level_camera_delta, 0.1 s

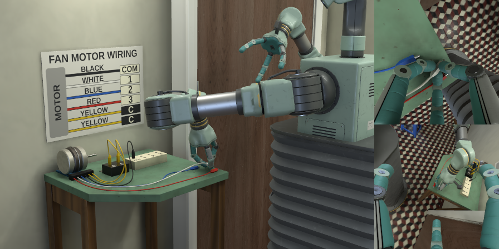R 249 181 1726, -51 63 -59, -73 5 68, 142, tips 0 -82 147, 71 41 147, -71 41 147. L 72 512 1668, 21 94 25, 67 -33 67, 8, tips 0 13 144, 10 -5 145, -11 -5 145. Base. Camera 534, 0 22 98, 100 0 0

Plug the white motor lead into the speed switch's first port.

R500500500 L499483500510507510492t500496499i488505494m513505493 B500500500
